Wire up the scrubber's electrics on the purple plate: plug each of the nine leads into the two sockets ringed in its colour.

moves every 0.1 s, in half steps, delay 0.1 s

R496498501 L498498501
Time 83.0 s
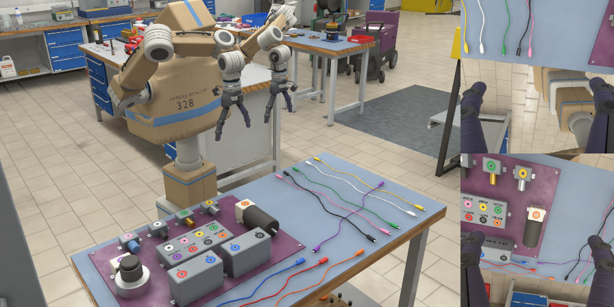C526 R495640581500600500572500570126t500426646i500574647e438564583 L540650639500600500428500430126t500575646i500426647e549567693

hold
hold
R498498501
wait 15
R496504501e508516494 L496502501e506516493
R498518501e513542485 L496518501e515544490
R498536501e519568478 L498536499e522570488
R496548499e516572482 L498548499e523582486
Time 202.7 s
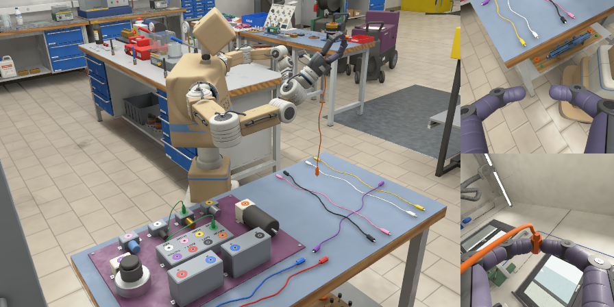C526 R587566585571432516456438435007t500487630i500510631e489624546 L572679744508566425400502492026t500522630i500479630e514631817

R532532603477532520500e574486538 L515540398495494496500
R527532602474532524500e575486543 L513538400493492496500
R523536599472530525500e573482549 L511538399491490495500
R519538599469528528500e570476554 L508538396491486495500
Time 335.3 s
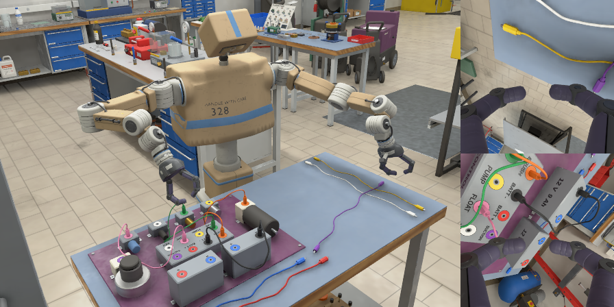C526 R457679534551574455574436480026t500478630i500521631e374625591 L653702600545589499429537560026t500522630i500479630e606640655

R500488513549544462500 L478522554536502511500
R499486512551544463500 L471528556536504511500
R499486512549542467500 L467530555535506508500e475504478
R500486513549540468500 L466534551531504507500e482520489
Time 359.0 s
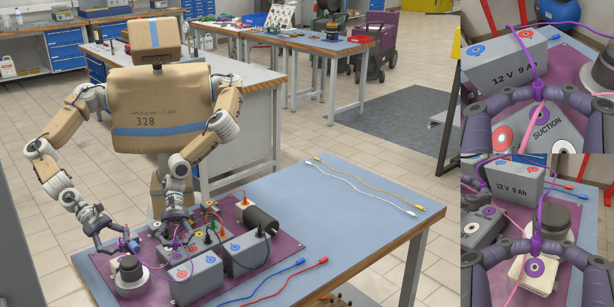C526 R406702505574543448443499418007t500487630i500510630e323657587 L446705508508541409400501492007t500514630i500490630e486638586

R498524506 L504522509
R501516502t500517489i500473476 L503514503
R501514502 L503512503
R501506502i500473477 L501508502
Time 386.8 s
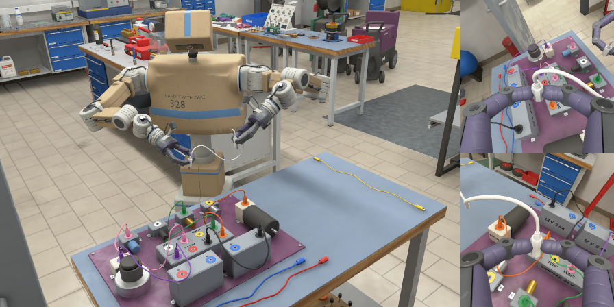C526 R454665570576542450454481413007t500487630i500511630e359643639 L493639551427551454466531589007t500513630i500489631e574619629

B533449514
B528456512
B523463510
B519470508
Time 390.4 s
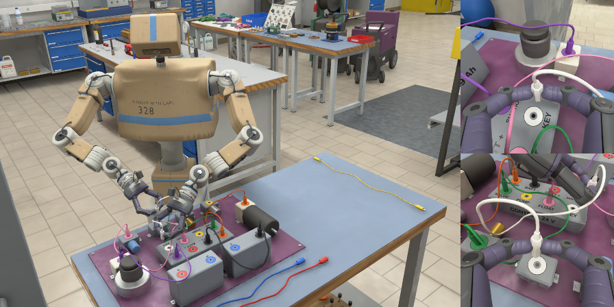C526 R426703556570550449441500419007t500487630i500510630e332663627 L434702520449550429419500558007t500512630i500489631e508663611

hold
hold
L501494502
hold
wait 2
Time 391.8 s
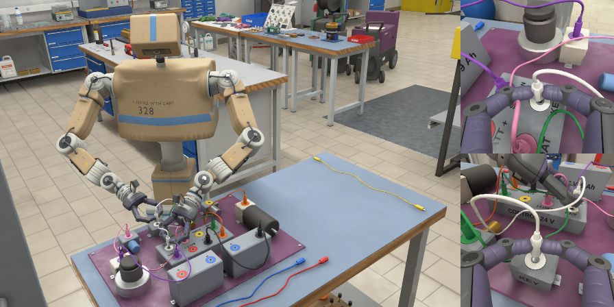C526 R424711556577532444441499419006t500487630i500510630e332672634 L438710521451551429419502558007t500512630i500489631e510666613

R499508502 L501508504
R499506502500500500500 L501504502t500486491i500523485
Rt500513491i500478484 Lt500483488i500526481
Rt500516490i500475481 Lt500481486i500529477
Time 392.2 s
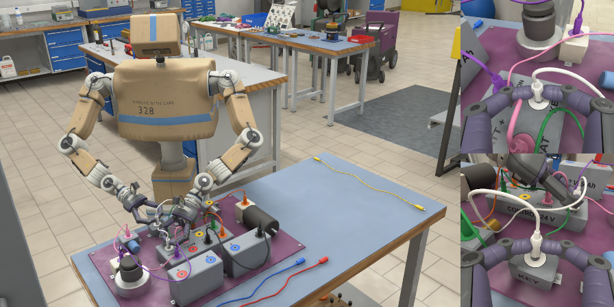C526 R425712556577531444441499419006t500487630i500510630e333673634 L437711521450550429419502558007t500513630i500489631e509667613

Rt500518487i500472477 L501502502t500479484i500531474
Rt500520485i500470473 Lt500477482i500534470
R499504504t500523482i500467468 Lt500475480i500536466
R499506504497500497500 L501504502
R496508505495500496500t500524482i500466468 L501506502
R497512503497500497500 L503510503
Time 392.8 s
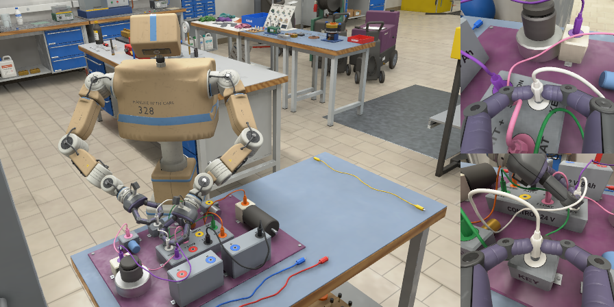C526 R425712556577530444441499419006t500488630i500510630e333673634 L437711521450550429419502558007t500512630i500489631e509667613

R499514504 L503512503
R499516504 L502516501
R497520503 L502518501
R497524503 L503520503
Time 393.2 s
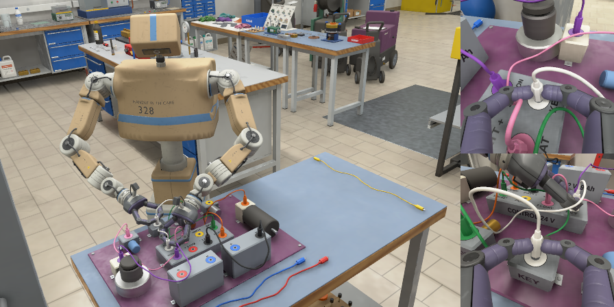C526 R425712556578527443441498419006t500488630i500511630e334674635 L437712521450550429419502558007t500512630i500489631e508667613

R497524503 L504518501
R497522503t500523480
hold
hold
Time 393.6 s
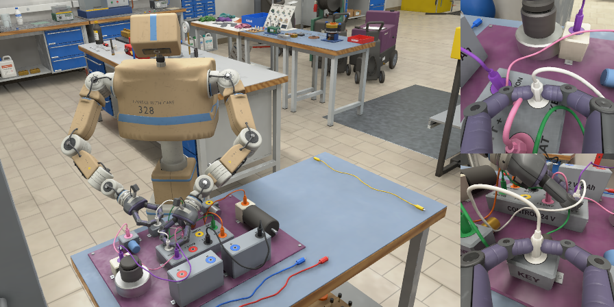C526 R425714556578526443441498419006t500488630i500511630e335675635 L437713521450550429419502558007t500512630i500489631e507667613

R499514504501500502500t500513491i500479486 L501514502t500478482i500533470
R499510504t500500501i500499500 L501510502t500489491i500519485
R499504502t500498500i500501500 L501506502500500500500t500504498i500499497
R499500502502498501500t500496500i500504500 L501500504t500509501i500490500
R499486504501498502500t500490501i500511500 L505490510502502499500t500510501i500488501
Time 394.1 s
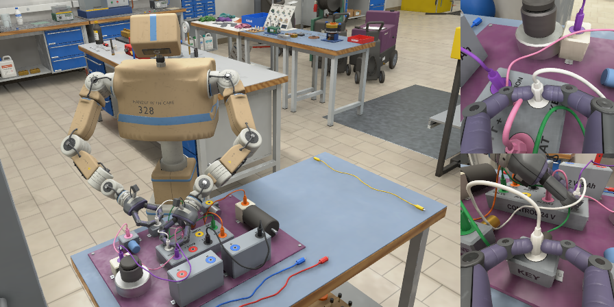C526 R424715556578527443441498419008t500487630i500511630e335675635 L437713521450550429419502558008t500513629i500489630e508668613

R493478508504496507500t500490501i500511500 L510474515506504495500t500508502i500488502
R485466514510494515500t500493499i500507500 L518456524511508491500t500503500i500496500
R476458518515492521500t500499499 L522442531516512488500t500499500e533452480
R472452519517490526500t500502499 L529432536519514485500i500502500e530444477
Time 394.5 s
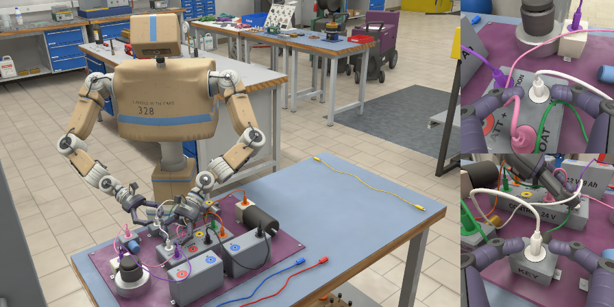C526 R423711557578533446444498417028t500476631i500521630e331672634 L439710523450555433420502560029t500523630i500477631e512665613

R471452521519490528500t500502500 L531432538522514483500t500499500e515448477
R471448521519490528500 L532432539522514481500
R469448520519490528500 L532430541522516483500i500501500
R470450518519490528500 L533430537513520485500
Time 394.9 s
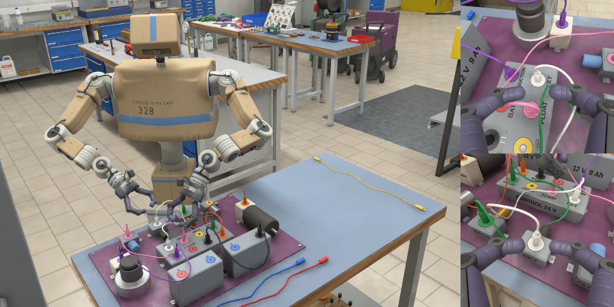C526 R417702561572553456449498414027t500478630i500521630e324659628 L445697530451568445427502568026t500522630i500479631e517655609

R470450518520490531500 L537432532500528485500
R471450521520488531500 L543434525484542485500
R469450522519488527500 L550436521469554485500
R460454522511484514500 L556438523461558482500e562464522
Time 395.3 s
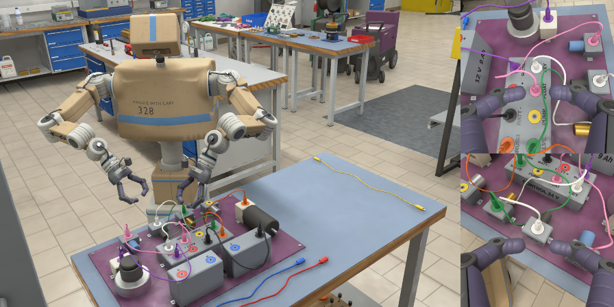C526 R410693565562572469456499410026t500478630i500521630e324643621 L453684537449573455442509581026t500522630i500479631e522645607

R446458522502480501500 L561442526460558480500e561462526
R427472522496482493500 L568446532463554479500e559464532
R414482523495486490500 L575452535463550477500
R407490527496490491500 L591464537464548473500
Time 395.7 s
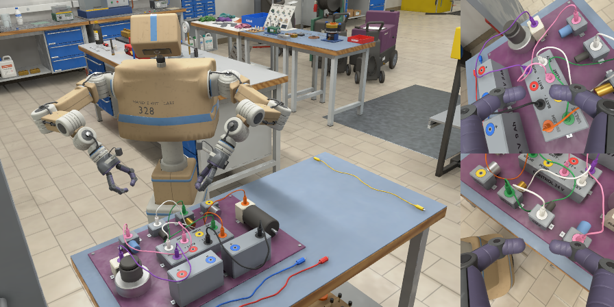C526 R400686569563575478466500406026t500478630i500521630e318636623 L465673542442569457480539590026t500522630i500479631e536638614

R407490531502496492500 L598476537469542470500
R411488532504500495500 L600488529474534469500
R420488533503502497500 L594500521477528472500e537472536
R443492525 L570506510485518479500e522482525
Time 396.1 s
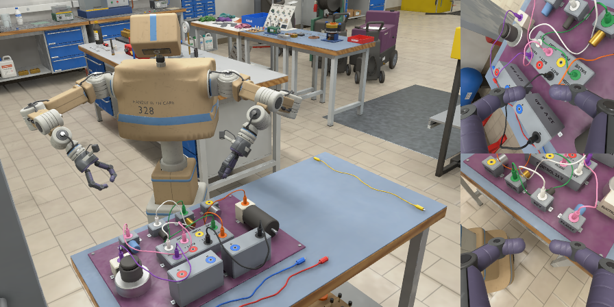C526 R381684574567571479469501405026t500478630i500521630e303637634 L485668548443571458515559579026t500522630i500479631e547633623

R461494518502500499500 L547506503489510486500
R481496507 L520504502496504493500
R493496502
L499496502
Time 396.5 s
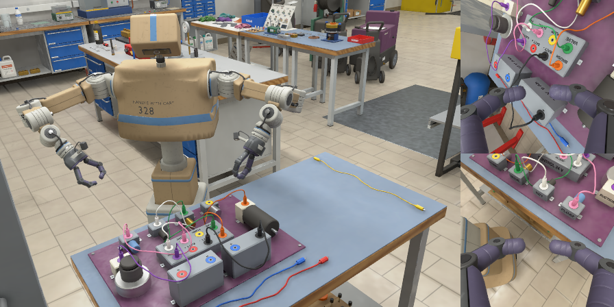C526 R373683577568571480469503405026t500478630i500521630e298636639 L496670549447573458529563572026t500522630i500479631e551630628

L499496502500500500500
hold
hold
hold
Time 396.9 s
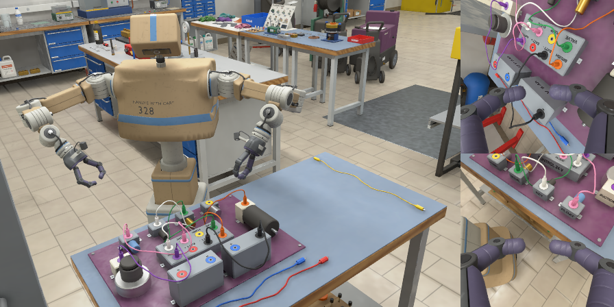C526 R373683577568571480469503405026t500478630i500521630e298636639 L496669549447574458529562573026t500522630i500479631e551630628

hold
L497498503
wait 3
B500502501
B498509503
L499498502 B496519506
B494530510
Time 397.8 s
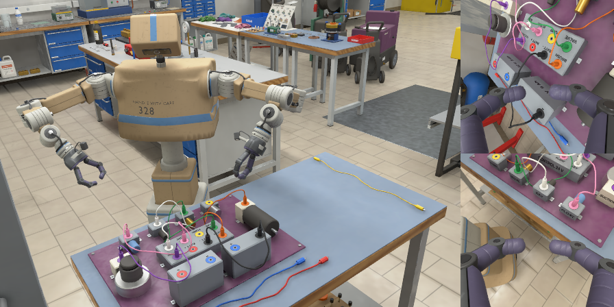C526 R374683577568570480469503405026t500478630i500521630e300636639 L497669550448574458529562573026t500522630i500479631e553630628

B492539514
B490547517
B488554518
B487560520
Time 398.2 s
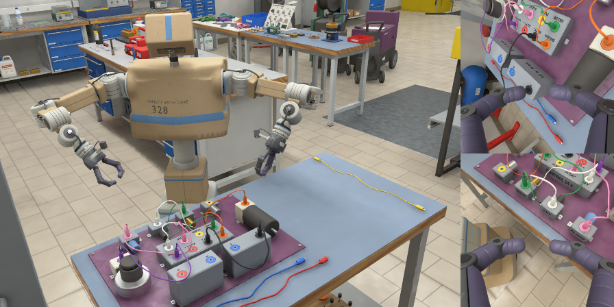C526 R393683577569571483473503404026t500478630i500521630e317636636 L517670554449574456526562574026t500522630i500479631e570630635

B486562522
B486565523
B486564522
B487563522
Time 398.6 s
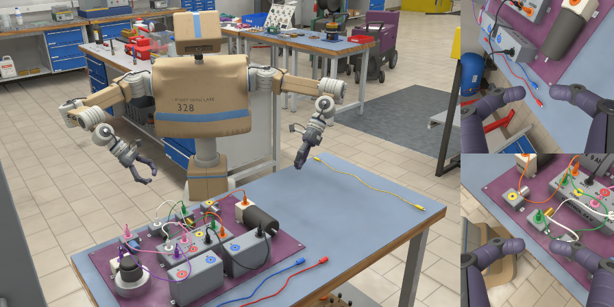C526 R426683579570571487479503402026t500478630i500521630e345636633 L551670563452574453522562575026t500522630i500479631e598630646

B487558521
B489552518
B490546516
R495498503 B492537513
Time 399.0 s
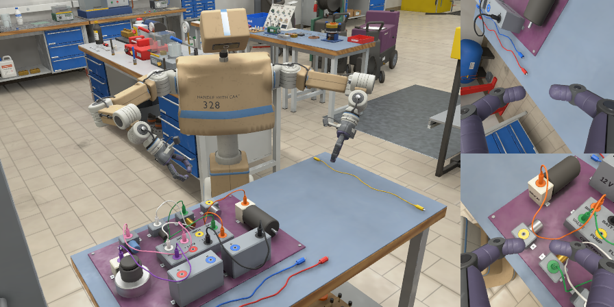C526 R457683582570571491485503401026t500478630i500521630e373636631 L582670573454574450517562576026t500522630i500479631e624630659

B494528510
B497516505
B499507502
hold
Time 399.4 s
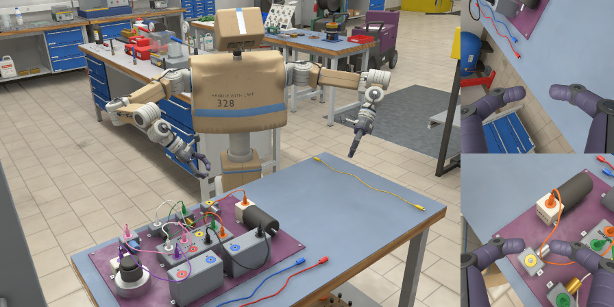C526 R472683584570571493487503401026t500478630i500521630e386636631 L598670579456574449515563577026t500522630i500479631e637630666

hold
hold
hold
hold
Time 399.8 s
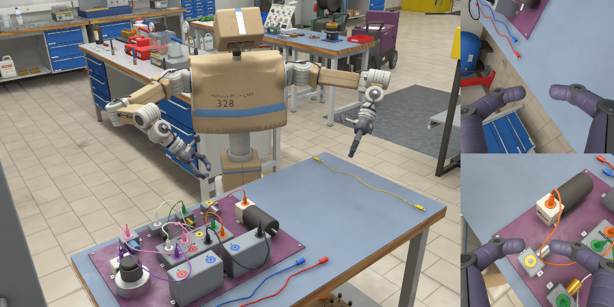C526 R471683584570571493487503401026t500478630i500521630e387636631 L597670579456574449515562577026t500522630i500479631e638630667

hold
R490496505 L511506499497502495500
R479494506 L528520496495502488500
R463492512500502500500 L556540494492504479500
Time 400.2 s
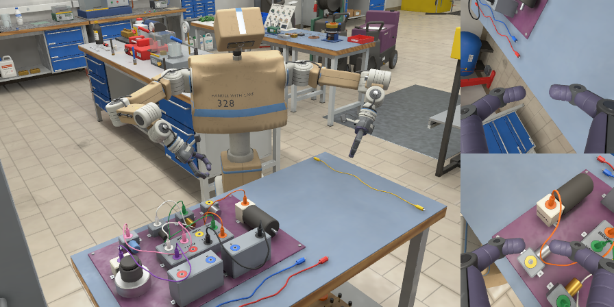C526 R471683584570571493487503401026t500478630i500521630e387636631 L598670579457574448516563576026t500522630i500479631e638631667

R450488514 L579554492492506471500
R443488517501504498500 L592562492492510462500
R439486517 L598566491495512455500
R438486519502504501500 L601564496498512451500
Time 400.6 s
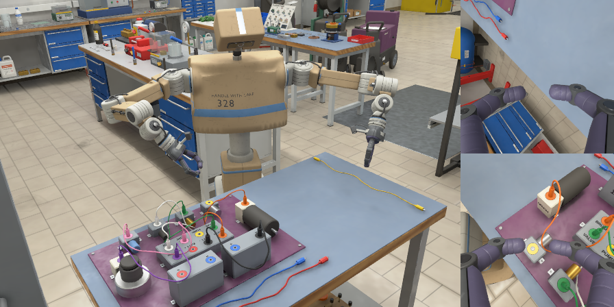C526 R462681587571570492485503401026t500478630i500521630e380635637 L613681577469578446532562572026t500522630i500479631e638632668

R438486519502504501500 L602562499500512450500
R437486521500506500500 L603560503504512451500
R437486521498506499500 L603560503506514450500
R441486522498506499500 L598558506509516448500
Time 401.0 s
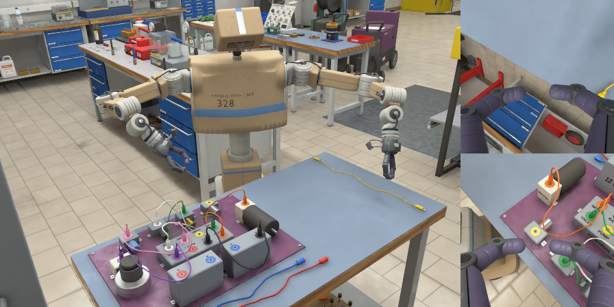C526 R449678590570570489482503402026t500478630i500521630e373633645 L635695576491585449557547568026t500522630i500479631e637633666

R439486522500506500500 L598560508512518445500
R444486521500506500500 L589556509513518448500
R449488518500506500500 L579552509515518450500
R464492515500504500500 L550540506511514464500
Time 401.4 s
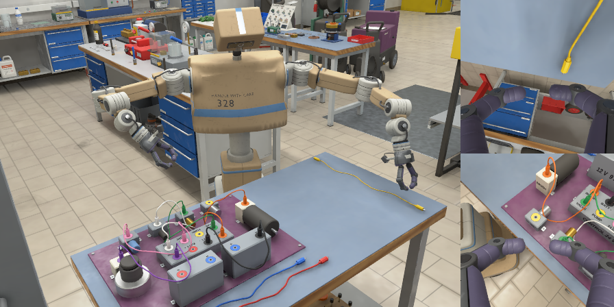C526 R437676594570570486477502403026t500478630i500521630e367630655 L656708578516588455577518562026t500522630i500479631e634636662

R476494510500502500500 L526530503506508479500
R488494507 L510516503503504490500
hold
hold
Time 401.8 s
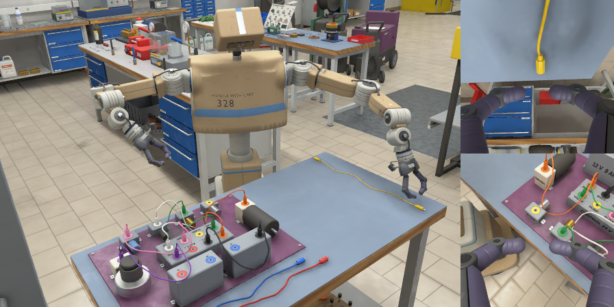C526 R432675596570570484475502403026t500478630i500521630e365629659 L664715579528587459583500556026t500522630i500479631e632638659

R501498502
L499498502
L502506499
L507518498500498500500
L509532496
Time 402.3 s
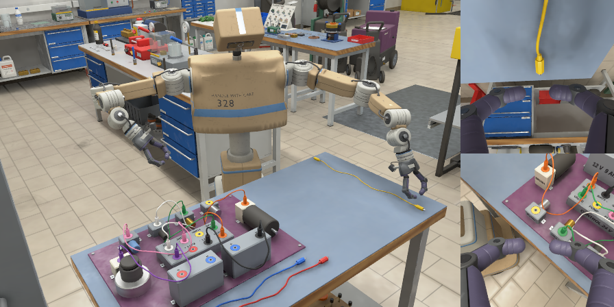C526 R432675596569570484475502403026t500478630i500521630e365629659 L664715578528587459583500556026t500522630i500479631e632639659

L509540496498498499500
L505542497
L502538499
L501526502
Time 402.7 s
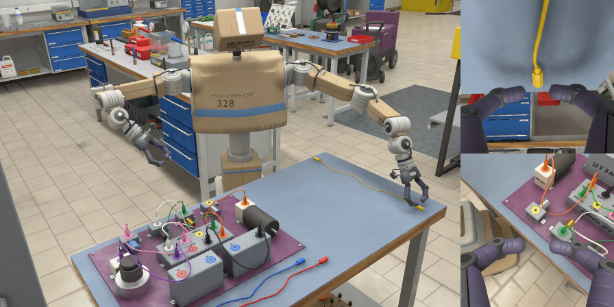C526 R432675596569570484475502403026t500478630i500521630e365629659 L666723577529586459582500557026t500522630i500479631e628643655

L499514502
L499506504
hold
Li500499500
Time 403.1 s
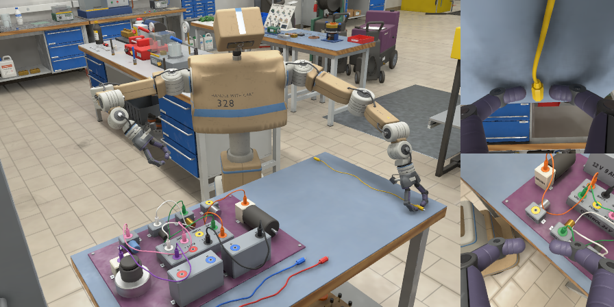C526 R432675596570570484475502403026t500478630i500521630e365629659 L666727577529586459582500557025t500521630i500480630e625646653

hold
Lt500496500i500504500
hold
Lt500496501
Lt500497501i500504501
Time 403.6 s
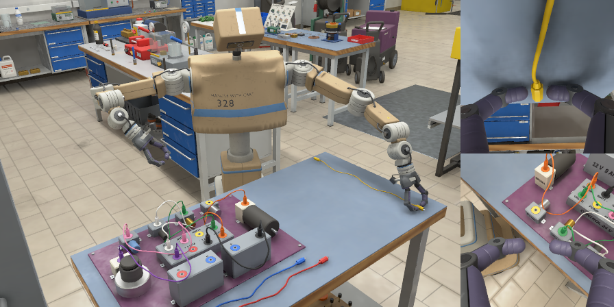C526 R432675596570570484475502403026t500478630i500521630e365629659 L666728577529586459582500557019t500518629i500482630e625646653

Li500504501
Lt500498501i500504501
Lt500497500i500505500
Lt500497500i500505500
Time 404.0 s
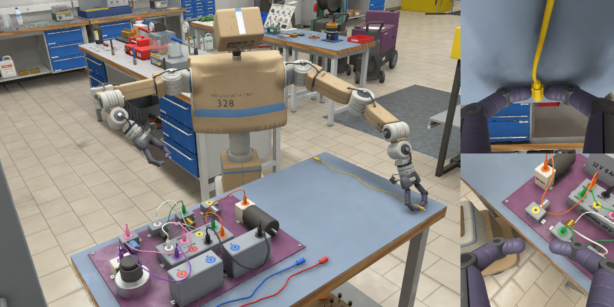C526 R432675596570570484475502403026t500478630i500521630e365629659 L667727577529586459582500557012t500515630i500487630e625646653

Lt500501500i500501500
Lt500492495i500514492
Lt500483488i500526480
Lt500477482i500532470
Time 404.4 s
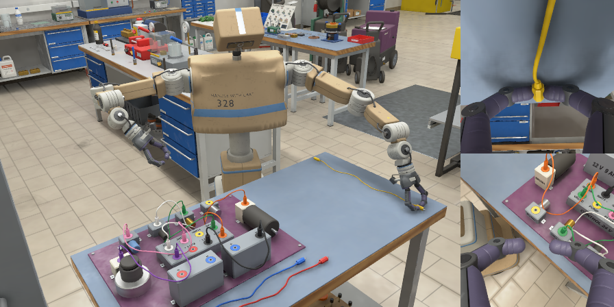C526 R432675596570570484475503403026t500478630i500521630e365629659 L666728577529586459582500557008t500514629i500489630e625646653

R501498502 L497496503t500478483i500531471
R510500503498500499500 L493486504499500502500t500477483i500533470
R520502502498498499500 L485470502500498506500t500478484i500532472
R537506502497494497500 L466444496497494516500t500482487i500529477
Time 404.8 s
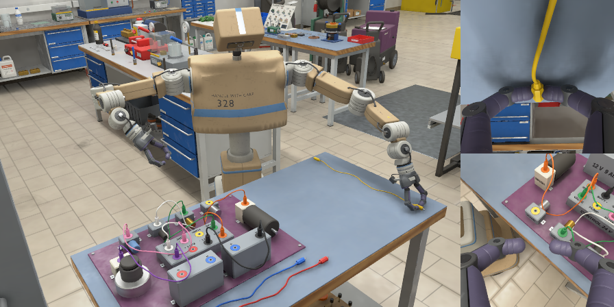C526 R433675595570570484475502403026t500478630i500521630e365629659 L666726577528587459582501557007t500512629i500489630e626645653

R554512501497492497500 L444424492494492527500t500485490i500526481
R562516503497492497500 L425414486491490537500t500488493i500521486e518456509
R565514505495492494500 L417414486492488541500t500486491i500524483
R565514505495492494500e517514472 L410412486493488546500t500484489i500527480
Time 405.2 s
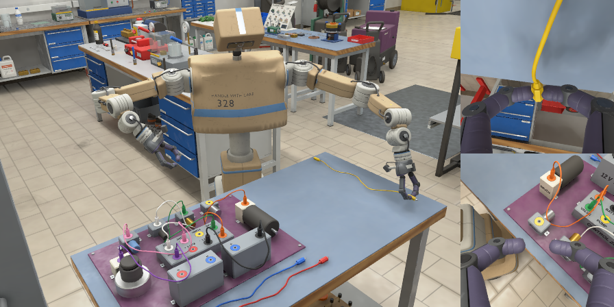C526 R444678596572568486481500402026t500478630i500521630e367632655 L654712574514589456576519562007t500513629i500489630e630639657

R567514505495492494500 L408412486495488546500t500481487i500529476
R565512505495494494500 L408412488495488546500t500479484i500532472
R565514506494494492500 L407412489495490544500t500477482i500534468
R565512506494496492500 L408410494496492541500
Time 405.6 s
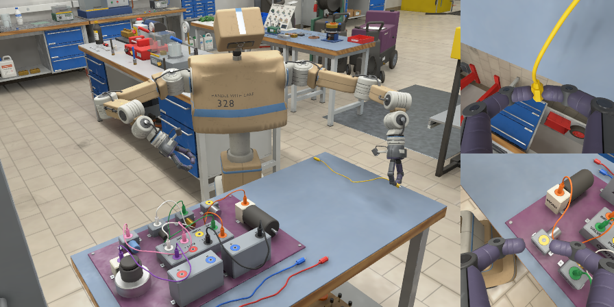C526 R458681596575565488486498401026t500478630i500521630e371635649 L635695571490587452560544567007t500513629i500489630e632633657

R566512509494498492500 L407408498497492539500e501474498
R568510510494498492500 L404408501499492537500t500478482e502462501
R566510509496498493500 L405408505500494535500e504460501
R566510511496498493500 L406410508503496534500e496462499
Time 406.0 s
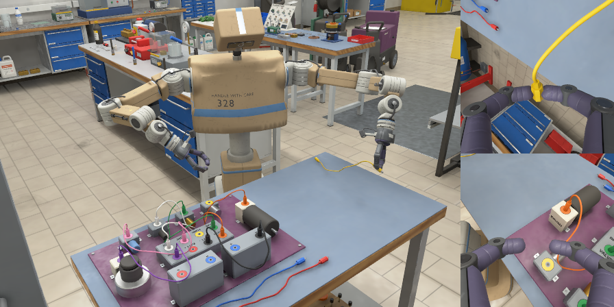C526 R472684597579560488488495401026t500478630i500521630e375640645 L616677570472581449543558569007t500512629i500489631e633627658

R565512513496500491500 L405410512503498532500e495466496
R564512515496502491500 L404408514506498531500e495462494
R563514514496502491500 L405408518506498529500e490466491
R561514514496502493500 L408410521506498529500e490464493
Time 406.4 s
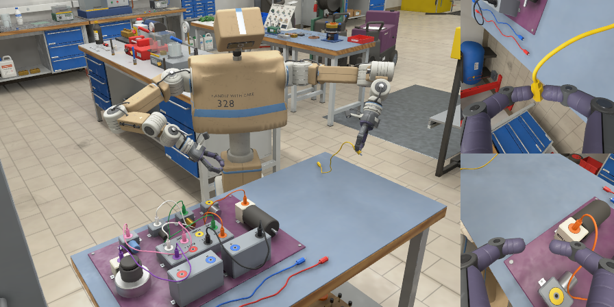C526 R486687600582555487488494401026t500478630i500521630e381647640 L597659571456575450528564571007t500512629i500489631e633620659

R560516516498504493500 L410412524509498528500e488468490
R561520518500506494500 L409408527509500526500e488462492
R561522520500506494500 L410410530510500524500t500479484i500533470e483466487
R556526521501506496500 L412410530508498521500e481468486
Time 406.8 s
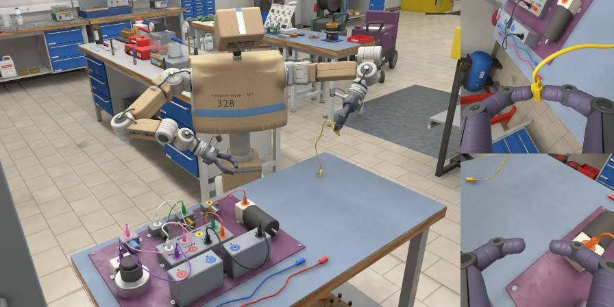C526 R499691602584551484485494401026t500478630i500521630e388654637 L578641576444568453515564575007t500512629i500489631e631613658

R555528520501508496500 L412408530508498521500e481464488
R555530520503510497500 L411406532506498521500t500481486i500530474e480462490
R551532523505510497500 L415410533507496519500t500484489i500527479
R547534524504510499500 L420416533507494519500t500487492i500522484
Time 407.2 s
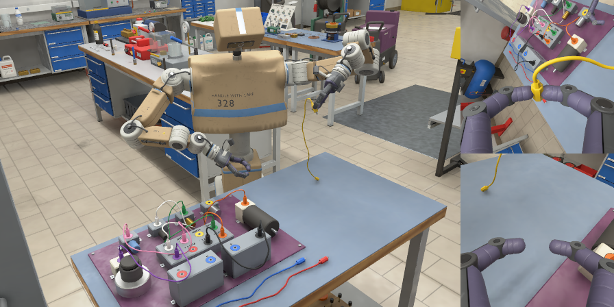C526 R510697606585550480480496402026t500478630i500521630e396662635 L560623582436562456505561579007t500512629i500489631e628605656

R542530521504510499500 L425422530506494516500t500490494i500519487
R531520515504508499500 L443442523505496512500
R518512509 L464462515502496507500
R509506505 L483482508
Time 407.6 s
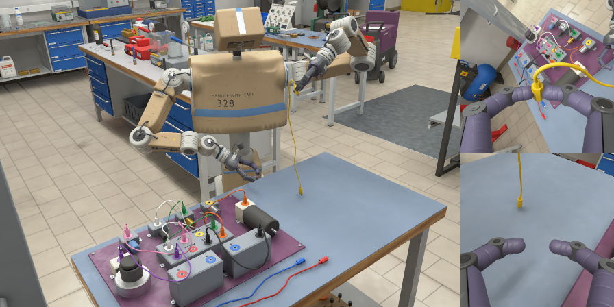C526 R518703610584550477474500403026t500478630i500521630e404670636 L547609587432558455496558582007t500513630i500489631e623599653

R501500502500502500500 L493492504499500502500
hold
R499496502
R499498502
